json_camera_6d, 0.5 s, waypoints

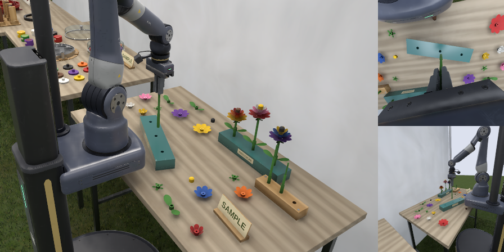R -114 -137 1440, -7 85 52, -67 -43 61, 7. Base. Camera 876, 6 -86 -51
{"arm": {"position": [-0.114, -0.137, 1.440], "rotation": [-0.744, 0.305, -0.595, -0.665, -0.428, 0.612], "gripper": 0.007}, "base": [0.000, 0.000, 0.000]}

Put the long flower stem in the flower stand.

{"arm": {"position": [-0.121, -0.112, 1.446], "rotation": [-0.743, 0.306, -0.595, -0.665, -0.428, 0.612], "gripper": 0.006}, "base": [0.000, 0.000, 0.000]}
